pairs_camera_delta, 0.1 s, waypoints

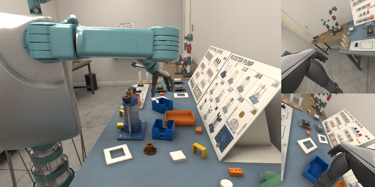R 104 -9 909, 6 95 32, 82 -23 53, 93, tips 15 -7 124, 21 101 125, 4 100 125. L -326 -291 1263, 7 95 32, -67 28 -69, 96, tips 15 12 123, 21 -106 124, 4 -106 125. Base. Camera 382, -7 -95 -31

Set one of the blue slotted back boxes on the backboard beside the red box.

R: position x=+2 y=+13 z=+3 rotation rx=-0.2 ry=-2.4 rz=-0.8 grip=-1 thumb thumb_x=+0 thumb_y=+0 thumb_z=+0 index index_x=+0 index_y=+0 index_z=+0 middle middle_x=+0 middle_y=+0 middle_z=+0 | L: position x=+0 y=+1 z=+0 rotation rx=-0.2 ry=-0.1 rz=+0.4 | base forward=+0 left=+0 turn_left=+0.0
